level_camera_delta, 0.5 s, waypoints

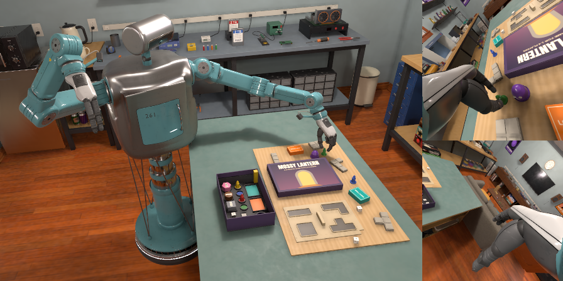R -376 483 871, 0 100 0, 44 0 -90, 96, tips 15 -12 123, 21 106 124, 4 106 125. L 467 911 1261, 1 100 0, -59 0 81, 12, tips 15 -28 124, 15 -66 126, 6 -44 74. Base. Camera 958, -3 56 83, 100 6 0

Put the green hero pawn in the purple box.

R500500500500500500500 L499516500500501501488t500492500i501509500m500500500 B500500500
